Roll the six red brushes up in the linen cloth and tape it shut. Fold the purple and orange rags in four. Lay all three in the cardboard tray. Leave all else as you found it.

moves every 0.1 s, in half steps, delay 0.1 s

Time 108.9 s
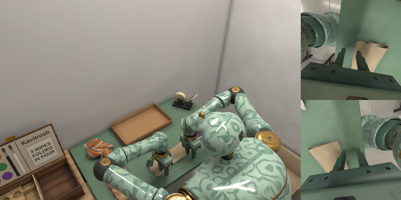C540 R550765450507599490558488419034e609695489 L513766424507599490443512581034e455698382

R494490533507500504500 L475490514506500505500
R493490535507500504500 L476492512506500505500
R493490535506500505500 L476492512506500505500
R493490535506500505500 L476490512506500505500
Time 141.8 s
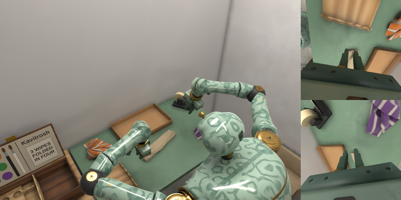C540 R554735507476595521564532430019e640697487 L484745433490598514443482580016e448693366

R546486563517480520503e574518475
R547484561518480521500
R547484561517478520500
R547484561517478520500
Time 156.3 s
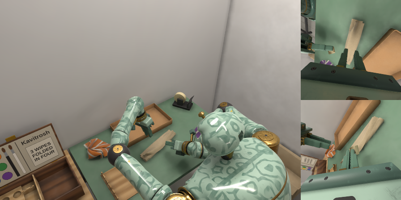C540 R519753460433544560572559538002e597716485 L497743466528596492428526564020e469695399

R501498498522484480500 L537490499490502497500
R501500498522484480500 L539492498490502497500
R500500500523486478500 L539492498488502496500
R500498500525486479500 L537490499488502496500
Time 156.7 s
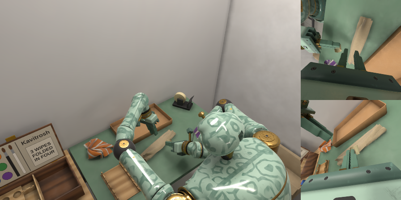C540 R519753460433544559574539555002e595711485 L505741466530594484430533563020e475693404

R501498498524486481500e488470498 L537490499490502497500e527506521
R501500498522484480500 L539492498490502497500
R501500498523484478500 L538494497490502497500
R503498499523486478500 L538492497490502497500e530508520
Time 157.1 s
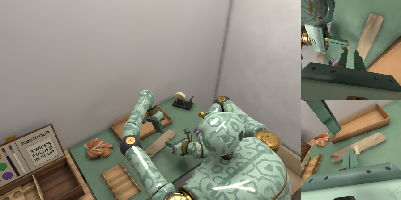C540 R519753460433544560571517568002e593705485 L513739466532592476432540561020e482693408

R503498499521486482500 L535490498490502497500e531522518
R500498500513492489500 L522494498494502499500e522520514
L509498500
hold
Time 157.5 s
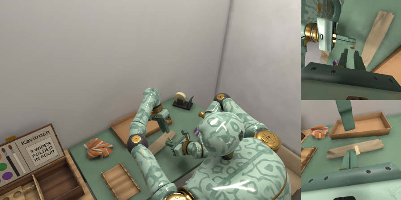C540 R519753460433544560567500575002e591702485 L519737466533590471433544560020e486697411

L501500498
hold
hold
L504504493
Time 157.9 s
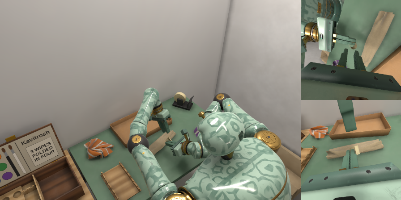C540 R519753460433544560567500574002e591702485 L519738465533590471433544560020e486697411

L504510488
L505514487
L505514487
L506514485
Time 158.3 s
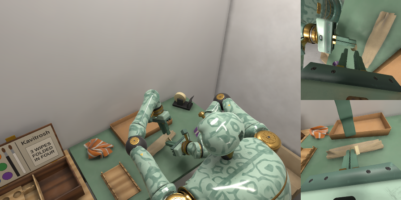C540 R519753460433544560567500574002e591702485 L520740463533590471433544560020e483699409

L505512487
L505512487
L506512489
L505512491
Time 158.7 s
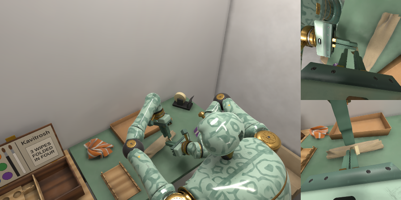C540 R519753460433544560567500574002e591702485 L521743461533590471433544560020e480702408

L505510496
L505510496
L505510496
L505510496
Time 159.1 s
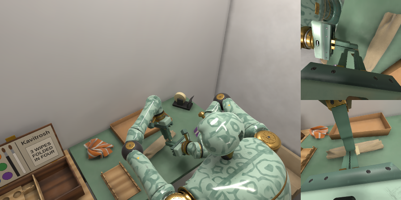C540 R519753460433544560567500574002e591702485 L522746460533590471433544560020e479703407

L505508496
hold
L501500498
hold
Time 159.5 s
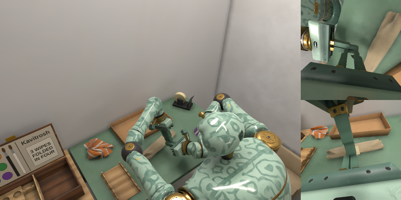C540 R519753460433544560567500574002e591702485 L523747459533590471433544560020e479704407

hold
L504500502
L506500505
L508498506
L508498506
L507500508
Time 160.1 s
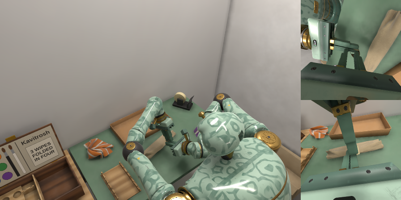C540 R519753460433544560567500574002e591702485 L524747460533590471433544560020e481704408

L507500508
L508498506
L506498505
L504498505
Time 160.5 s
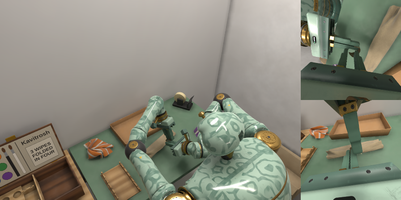C540 R519753460433544560567500574002e591702485 L525747462533590471433544560020e484704410

hold
L501498498500500500500
L501500498
hold
L502504501
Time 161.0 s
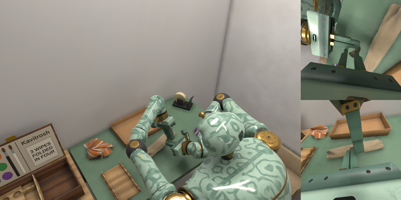C540 R519753460433544560567500574002e591702485 L525748463533590471433544560020e484704410

L504508502
L504512502
L503512504
R499496497502498501500 L501514503
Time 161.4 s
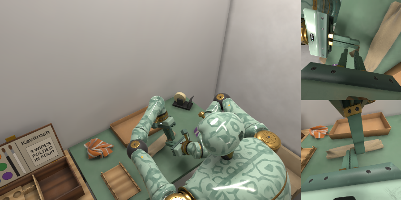C540 R519753460433544560567500574002e592702485 L526749463533590471433544560021e485705410

L501516503
L503514504
L504514502
L502508501
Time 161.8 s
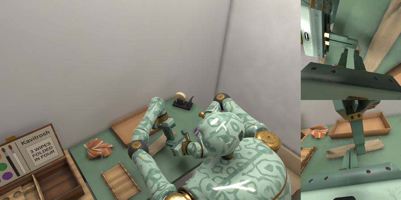C540 R519753460433544560566500575002e591702485 L526752464533590470433544560020e486707411

hold
hold
L496500503500500500497
L492502507500500500495
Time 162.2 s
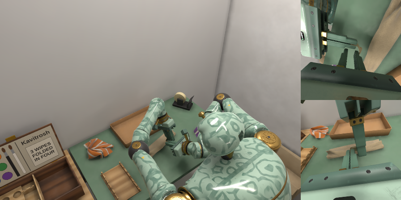C540 R519753460433544560566500575002e591702485 L526753464533590471433544560019e486707411

L491502509
L489502508
L487502507
L487502504500500500495
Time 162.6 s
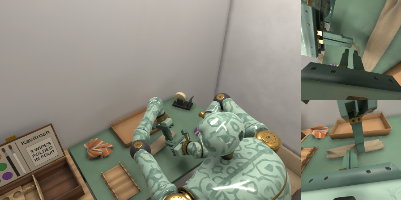C540 R519753460433544560566500575002e591702485 L523754466533590470433544560015e488707412

L487504504
L487504502
L487504502
L488504501
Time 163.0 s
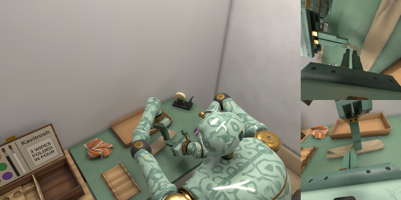C540 R519753460433544560566500575002e591702485 L520755467533590470433544560010e488708412

L493502501
hold
hold
hold
L495500497502500501503
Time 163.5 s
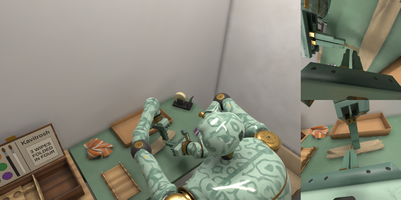C540 R519753460433544560566500575002e591702485 L519755467533590470433544560010e489708412

L489502499502500501496
L487502500
L488502501500500500493
L489502499
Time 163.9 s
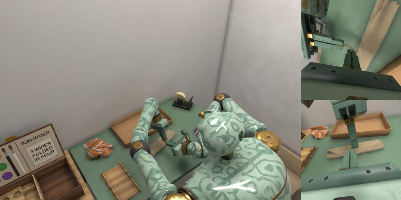C540 R519753460433544560566500575002e591702485 L517756467533590471433544560000e487708411

L488502498
L488502498
L488502498
L488502498
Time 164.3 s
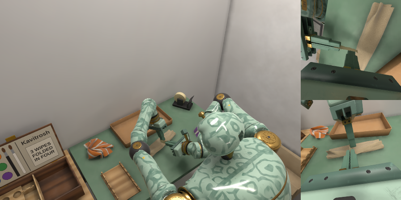C540 R519753460433544560566500575002e591702485 L514756467533590471433544560000e487708411

L487502500
L487502502
L489504503
L488504505
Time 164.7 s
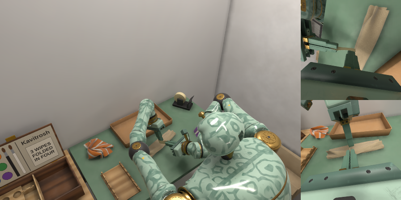C540 R519753460433544560566500575002e591702485 L512757467533590471433544560000e487709411

L488504505
L494502503
hold
hold
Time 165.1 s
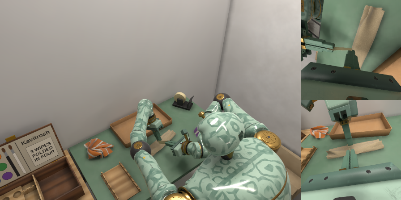C540 R519753460433544560566500575002e591702485 L510758468533590471433544560000e488709412

L496500503503500504500
L492502507507500508500
L492502507509500509500
L492502507509500509500
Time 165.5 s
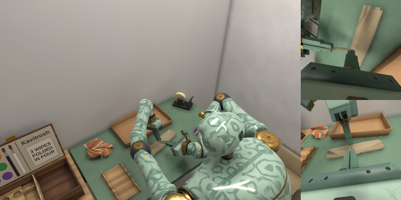C540 R519753460433544560566500575002e591702485 L509758469529592474431540561000e487709411

L492502507507500508500
L491502509507500508500
L491500509509500509500
L490498511511500510500
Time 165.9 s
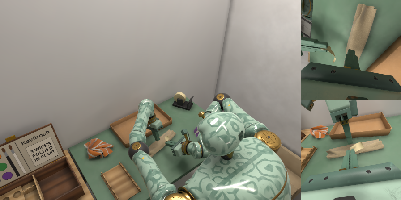C540 R519753460433544560566500575002e591702485 L507759471523595479429532563000e485708410

L488498510510500512500
L488498510510500512500
L493498505
hold
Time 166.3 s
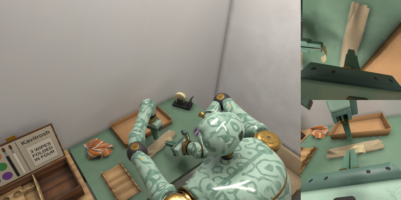C540 R519753460433544560566500575002e591702485 L504759474516598486427521565000e484708410

hold
hold
hold
hold
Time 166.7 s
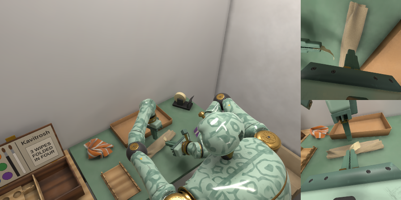C540 R519753460433544560566500575002e591702485 L504759474516598486427521565000e484708410

hold
R500498500492506507500 L496500495
R499496502484512514500 L491498491
R497496501480512517500 L488498489
